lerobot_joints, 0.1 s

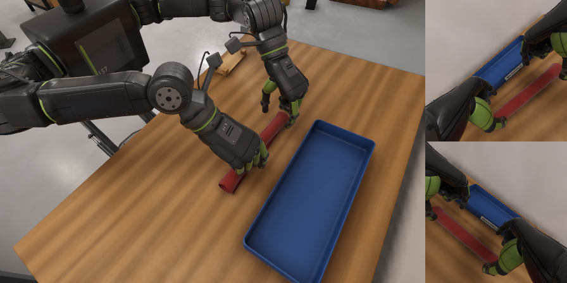R joints 112 19 -107 61 -83 57 -142, 664 -78 950, -1 14 -99, 99 15 1, 49, tips 16 1 124, 15 88 125, 6 43 74, -10 40 66, -21 39 60. L joints 96 18 -74 58 73 -73 32, 666 68 949, -3 -13 -99, -98 20 0, 35, tips 15 -13 124, 15 -82 125, 6 -43 74, -10 -40 66, -22 -40 59. Torso joints 254. Base. Camera 802 -306 1376, -41 42 -81, 79 61 -8
{"right_j1.pos": 112.1, "right_j2.pos": 19.4, "right_j3.pos": -106.5, "right_j4.pos": 61.4, "right_j5.pos": -82.6, "right_j6.pos": 57.0, "right_j7.pos": -142.4, "right_grip.pos": 52, "right_thumb_x.pos": 15.6, "right_thumb_y.pos": 1.2, "right_thumb_z.pos": 124.5, "right_index_x.pos": 15.2, "right_index_y.pos": 88.0, "right_index_z.pos": 125.4, "right_middle_x.pos": 5.8, "right_middle_y.pos": 43.4, "right_middle_z.pos": 74.2, "right_ring_x.pos": -10.0, "right_ring_y.pos": 39.9, "right_ring_z.pos": 66.5, "right_little_x.pos": -21.2, "right_little_y.pos": 39.3, "right_little_z.pos": 60.0, "left_j1.pos": 96.2, "left_j2.pos": 17.6, "left_j3.pos": -73.8, "left_j4.pos": 58.3, "left_j5.pos": 73.5, "left_j6.pos": -72.6, "left_j7.pos": 31.8, "left_grip.pos": 36, "left_thumb_x.pos": 14.8, "left_thumb_y.pos": -12.5, "left_thumb_z.pos": 124.4, "left_index_x.pos": 15.2, "left_index_y.pos": -81.7, "left_index_z.pos": 125.3, "left_middle_x.pos": 6.2, "left_middle_y.pos": -43.2, "left_middle_z.pos": 74.2, "left_ring_x.pos": -9.8, "left_ring_y.pos": -40.4, "left_ring_z.pos": 65.7, "left_little_x.pos": -21.7, "left_little_y.pos": -39.6, "left_little_z.pos": 59.1, "t1.pos": 253.8, "forward.pos": 0.0, "left.pos": 0.0, "turn_left.pos": 0.0}

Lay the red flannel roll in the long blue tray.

{"right_j1.pos": 112.1, "right_j2.pos": 20.0, "right_j3.pos": -106.9, "right_j4.pos": 62.8, "right_j5.pos": -83.1, "right_j6.pos": 56.5, "right_j7.pos": -141.4, "right_grip.pos": 40, "right_thumb_x.pos": 15.6, "right_thumb_y.pos": 10.1, "right_thumb_z.pos": 124.4, "right_index_x.pos": 15.2, "right_index_y.pos": 83.6, "right_index_z.pos": 125.4, "right_middle_x.pos": 6.0, "right_middle_y.pos": 43.7, "right_middle_z.pos": 74.9, "right_ring_x.pos": -10.0, "right_ring_y.pos": 40.0, "right_ring_z.pos": 66.4, "right_little_x.pos": -21.1, "right_little_y.pos": 39.0, "right_little_z.pos": 60.3, "left_j1.pos": 95.6, "left_j2.pos": 18.3, "left_j3.pos": -73.8, "left_j4.pos": 59.7, "left_j5.pos": 73.4, "left_j6.pos": -72.4, "left_j7.pos": 32.0, "left_grip.pos": 39, "left_thumb_x.pos": 14.9, "left_thumb_y.pos": -10.9, "left_thumb_z.pos": 124.3, "left_index_x.pos": 15.2, "left_index_y.pos": -82.8, "left_index_z.pos": 125.2, "left_middle_x.pos": 6.1, "left_middle_y.pos": -43.4, "left_middle_z.pos": 73.6, "left_ring_x.pos": -9.8, "left_ring_y.pos": -40.5, "left_ring_z.pos": 65.1, "left_little_x.pos": -21.6, "left_little_y.pos": -39.6, "left_little_z.pos": 59.1, "t1.pos": 253.8, "forward.pos": 0.1, "left.pos": 0.0, "turn_left.pos": 0.0}
